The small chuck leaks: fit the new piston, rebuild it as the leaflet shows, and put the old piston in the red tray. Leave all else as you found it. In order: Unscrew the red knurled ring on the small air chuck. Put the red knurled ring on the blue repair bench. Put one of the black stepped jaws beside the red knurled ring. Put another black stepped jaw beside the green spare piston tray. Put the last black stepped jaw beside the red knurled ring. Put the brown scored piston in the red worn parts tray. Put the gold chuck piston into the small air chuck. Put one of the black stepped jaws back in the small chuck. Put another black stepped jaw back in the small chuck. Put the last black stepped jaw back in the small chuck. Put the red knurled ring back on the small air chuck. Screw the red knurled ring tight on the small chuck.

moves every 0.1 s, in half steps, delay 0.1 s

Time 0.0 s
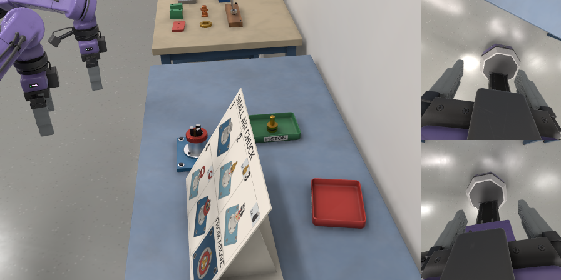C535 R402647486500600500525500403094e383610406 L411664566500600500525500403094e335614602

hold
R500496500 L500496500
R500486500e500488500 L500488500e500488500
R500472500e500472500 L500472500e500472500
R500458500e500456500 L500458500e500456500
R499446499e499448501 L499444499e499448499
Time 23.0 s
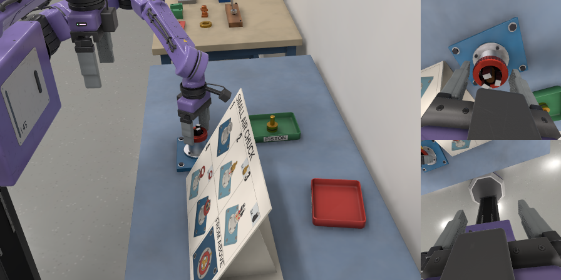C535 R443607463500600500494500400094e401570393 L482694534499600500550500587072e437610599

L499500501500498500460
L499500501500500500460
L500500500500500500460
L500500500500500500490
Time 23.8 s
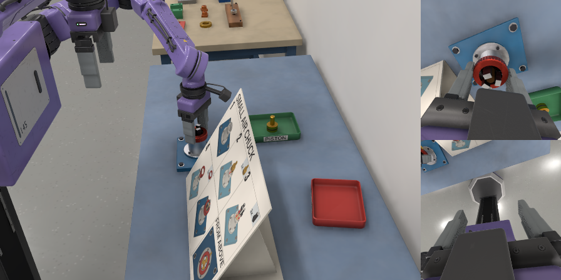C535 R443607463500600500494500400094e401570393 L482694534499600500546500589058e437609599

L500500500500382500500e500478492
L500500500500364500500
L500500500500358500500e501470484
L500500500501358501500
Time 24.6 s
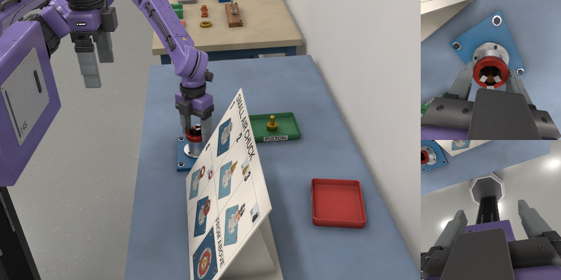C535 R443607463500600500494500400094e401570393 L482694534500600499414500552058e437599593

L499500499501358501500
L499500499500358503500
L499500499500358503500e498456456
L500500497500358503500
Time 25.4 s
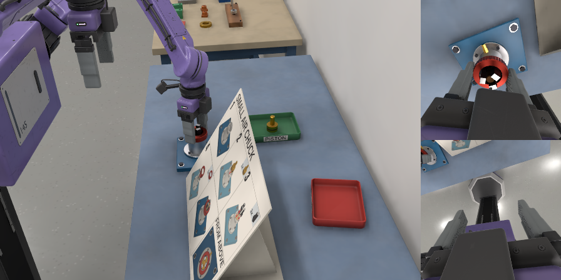C535 R443607463500600500494500400094e401570393 L482693534500600500463500407058e436583578

L501500499500358500500e491466438
L500500500500358500500
L500500500500362500500
L500500500500382500500
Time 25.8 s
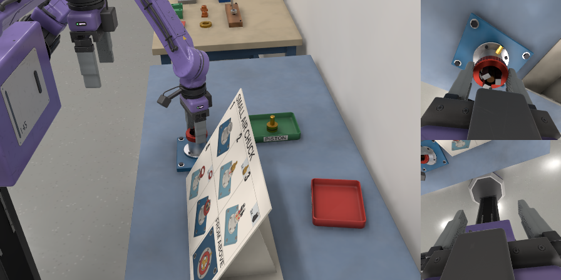C535 R443607463500600500494500400094e401570393 L482693534500600500548500412058e434577567

L500500500500408500500
L500500500501446499500
L500500500501474499500
Le501502501
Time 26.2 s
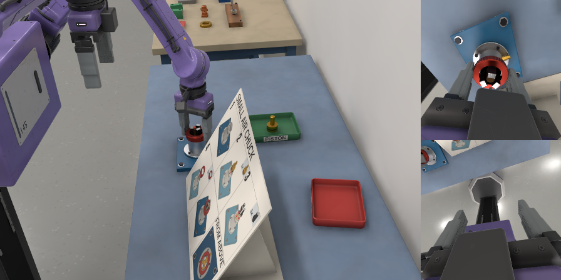C535 R443607463500600500494500400094e401570393 L482693534500600500590500456058e433574558

hold
hold
hold
L500500500500502500514
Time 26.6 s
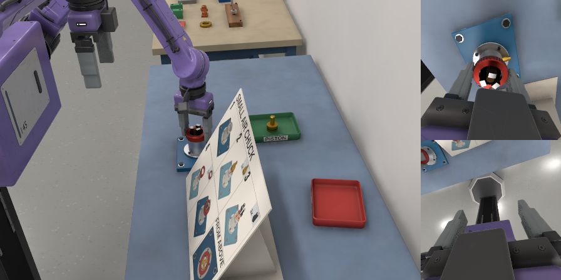C535 R443607463500600500494500400094e401570393 L482693534500600501591500459058e433574558

hold
hold
hold
hold
hold
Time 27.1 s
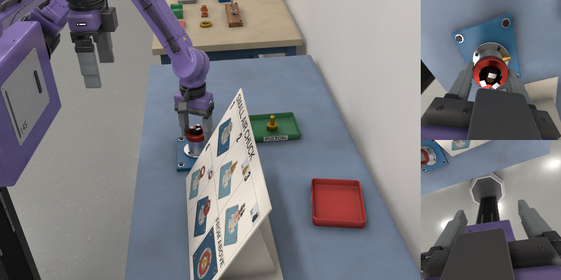C535 R443607463500600500494500400094e401570393 L482693534500600501591500458058e433574558

L500500500500504500500
L500500500500524500500
L500500500500552500500
L500500500500590500500
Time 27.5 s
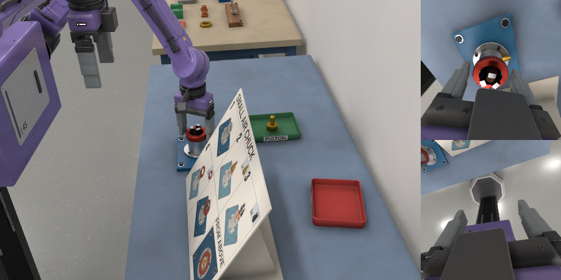C535 R443607463500600500494500400094e401570393 L482693534500600501589500455072e433574558

L500500500500618500500
L500500500500636500500e510528572
L500500500500642500500
L500500500500642500500
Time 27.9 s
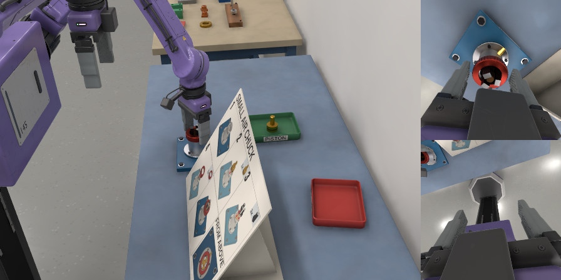C535 R443607463500600500494500400094e401570393 L482693534500600500545500410072e434577567

L500500500500642500500
L500500500500642500500e506544565
L500500500500642500500
L501500501500640500500
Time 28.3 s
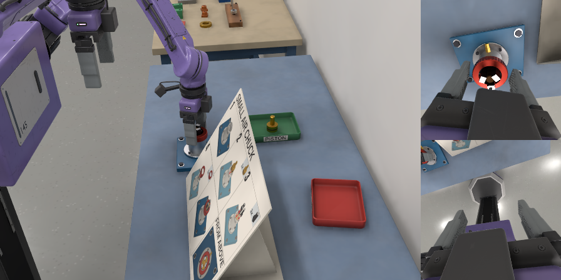C535 R443607463500600500494500400094e401570393 L482693534500600500460500408072e436584579

L501500501500640500500e503546551
L500500500500642500500
L500500500500642500500
L500500500500642500500e500544537
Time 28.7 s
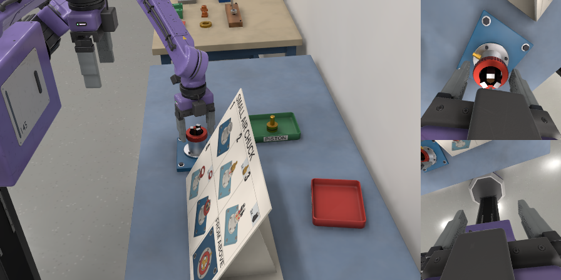C535 R443607463500600500494500400094e401570393 L482693534500600500404500471072e437592588

L500500500500642500500
L499500501500642500500
L499500501500642500500e500540525
L500500500499642499500
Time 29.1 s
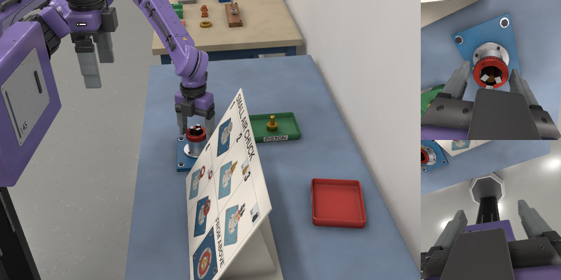C535 R443607463500600500494500400094e401570393 L482693534500600500416500555072e437599593

L500500500500642500500
L500500500500642500500e497534520
L500500500500638500500
L500500500500618500500
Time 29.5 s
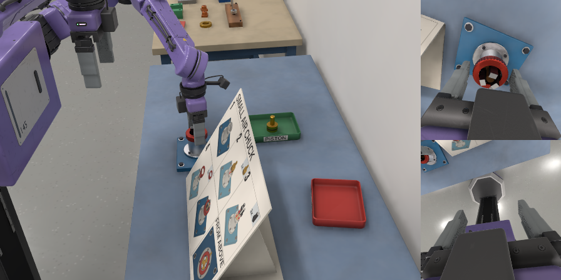C535 R443607463500600500494500400094e401570393 L482693534500600500488500599072e437606597

L500500500500592500500
L500500500500556500500
hold
hold
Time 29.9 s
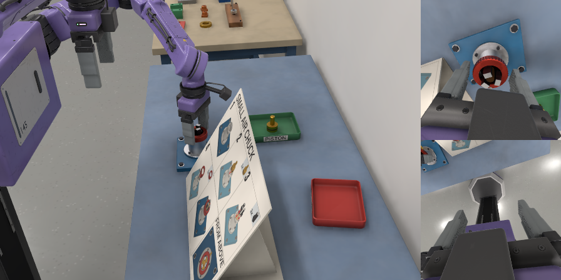C535 R443607463500600500494500400094e401570393 L482693534500600501547500588072e437609599

hold
L500500500500500500460
L500498500500500500460
L500498500500500500460
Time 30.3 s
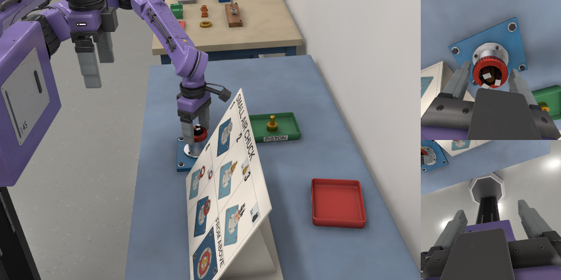C535 R443607463500600500494500400094e401570393 L482693534500600500550500587059e437610599

L500498500500500500490
L500498500500496500490
L500498500500474500490e499500501
L500498500500446500500
L500498500500408500500
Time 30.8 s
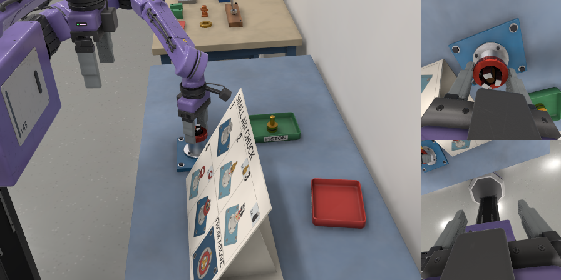C535 R443607463500600500494500400094e401570393 L482693534500600500543500590058e437609599

L500498500500382500500e500474492
L500498500500364500500
L500498500500360500500
L500498500500358500500e500466483
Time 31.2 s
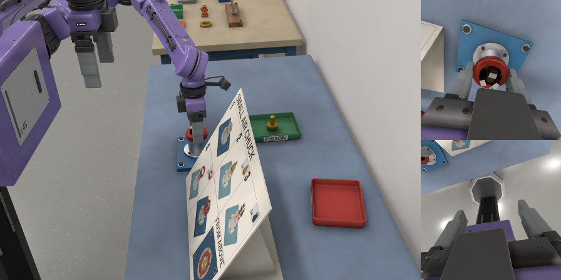C535 R443607463500600500494500400094e401570393 L482693534500600500474500596058e437606597

L500498500500358500500
L500498500500358500500
L500498500500358500500e498460473
L500498500500356500500
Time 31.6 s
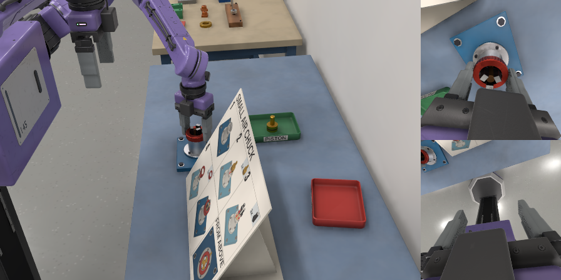C535 R443607463500600500494500400094e401570393 L482693534500600500409500542058e437599594

L500498500500356500500e498460467
L500498500500358500500
L500498500501358501500e498458459
L500500500501358501500
